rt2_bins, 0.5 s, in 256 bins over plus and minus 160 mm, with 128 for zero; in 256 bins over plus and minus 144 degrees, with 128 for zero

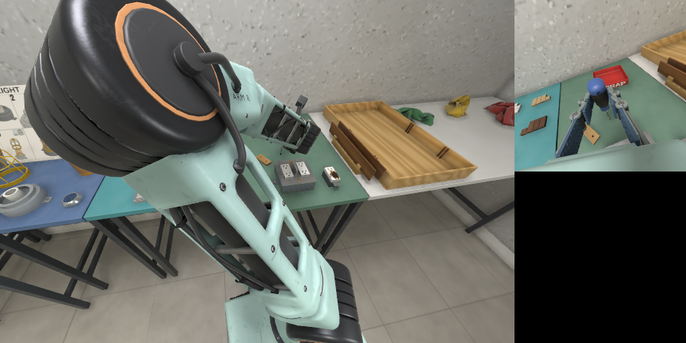R 556 -142 174, 86 -24 -46, -26 -97 1, 32. Base. Camera -2 114 549, 68 -18 -71, -26 -97 0

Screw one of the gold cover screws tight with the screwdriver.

0 128 128 119 128 128 128 253 128 128 128
